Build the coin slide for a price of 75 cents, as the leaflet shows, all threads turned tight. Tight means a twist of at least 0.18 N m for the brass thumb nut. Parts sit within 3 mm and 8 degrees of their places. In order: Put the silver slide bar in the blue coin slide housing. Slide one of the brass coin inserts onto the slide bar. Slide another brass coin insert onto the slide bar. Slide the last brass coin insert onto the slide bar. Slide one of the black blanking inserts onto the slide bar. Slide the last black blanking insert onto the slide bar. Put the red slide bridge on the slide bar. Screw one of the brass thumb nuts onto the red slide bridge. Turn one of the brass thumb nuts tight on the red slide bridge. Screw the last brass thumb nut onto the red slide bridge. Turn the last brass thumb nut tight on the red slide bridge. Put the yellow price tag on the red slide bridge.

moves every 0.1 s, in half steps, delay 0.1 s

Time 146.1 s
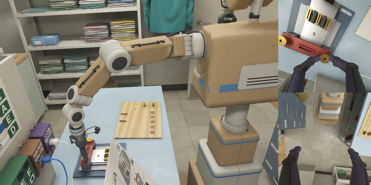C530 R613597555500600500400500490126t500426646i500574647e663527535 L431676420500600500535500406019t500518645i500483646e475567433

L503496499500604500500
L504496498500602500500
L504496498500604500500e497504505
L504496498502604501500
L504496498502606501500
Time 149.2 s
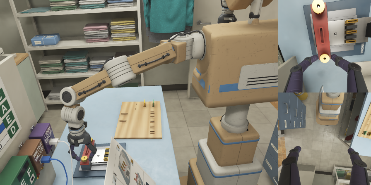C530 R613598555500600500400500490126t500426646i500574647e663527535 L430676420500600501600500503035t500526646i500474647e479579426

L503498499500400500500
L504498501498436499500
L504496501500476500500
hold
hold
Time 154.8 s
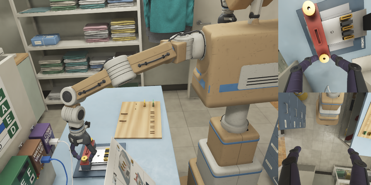C530 R613598555500600500400500490126t500426646i500574647e663527535 L431676420500600500599500487035t500526646i500475646e479579426

L503496499500396500500
L503496499500398500500
L503496499500404500500
L503498499500440500500
L504498501500480500500
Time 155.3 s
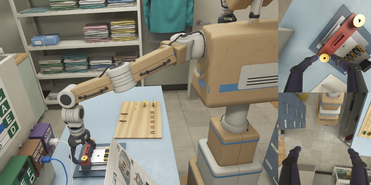C530 R613598556500600500400500490126t500426646i500574647e663527535 L431676420500600500574500568035t500526646i500475646e480585426

L506496499
hold
hold
hold
Lt500495500i500505500
L504496498500502500500
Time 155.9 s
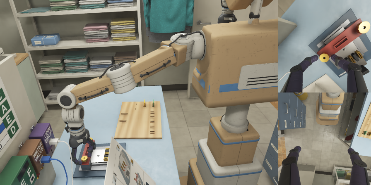C530 R613598555500600500400500490126t500426646i500574647e663527535 L431676420500600500561500579035t500526646i500475646e480585426

L504496498500504500500t500495500
L503496499502504501500t500495500i500505500
L503496499502508501500t500495500i500505500
L504496498500516500500t500499500i500505500
L504498498500532500500t500495498i500508497
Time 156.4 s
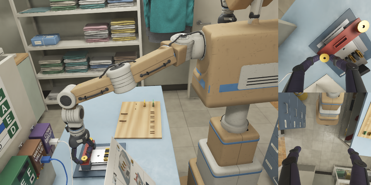C530 R613598555500600500400500490126t500426646i500574647e663527535 L431676420500600501564500577023t500519646i500480647e480585426

L504498501500550500500t500484493i500522490
L504496501500574500500t500474487i500534481
L503496499500592500500t500473486i500537478
L503496499502604501500i500538478
L504494501502604501500t500474487
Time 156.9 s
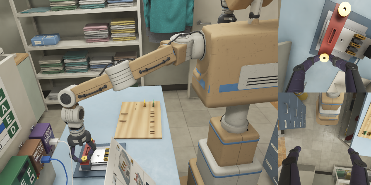C530 R613597555500600500400500490126t500426646i500574647e663527535 L431676420500600500595500530019t500517645i500482646e479582426

L504494501500602500500
L504496501500606500500
L504496501500606500500
L506494502500606500500
L507494500500604500500
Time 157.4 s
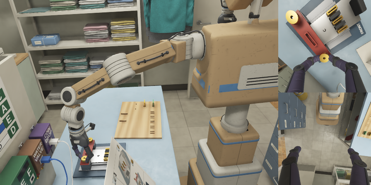C530 R613597555500600500400500490126t500426646i500574647e664527535 L430676420500600500578500437019t500517645i500482646e478576427

L507496500500602500500
L507494500500604500500
L507494500500604500500
L507496500500606500500
L508496498500604500500
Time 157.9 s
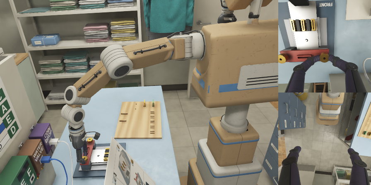C530 R613597556500600500400500490126t500426646i500574647e664527535 L430676420500600500490500400019t500517645i500482646e477570429

L508494498500604500500
L507494497500604500500
L507496497500606500500
L508496496500596500500
L508494496500560500500
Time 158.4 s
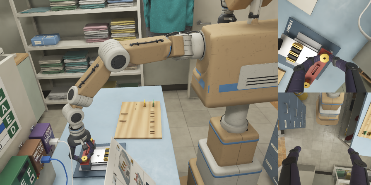C530 R613598556500600500400500490126t500426646i500574647e664527535 L430676420500600500412500453019t500518645i500483646e474567434

L506494494500520500500
hold
hold
Lt500479491i500528486
L505496496498496499500t500493498i500510497
L505496496498490499500t500501500i500499500
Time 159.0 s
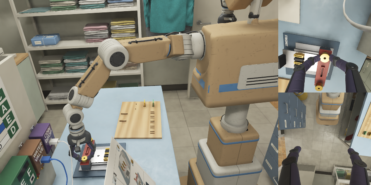C530 R613597556500600500400500490126t500426646i500574647e664526535 L430676420500600501402500479019t500518646i500483646e474566436

L505494496500482500500t500503500i500497500
L503496495499462502500t500504500i500495500
L502498497499442502500t500505499i500492500
L501496498500420500500t500505499
L500496500500402500500t500502500
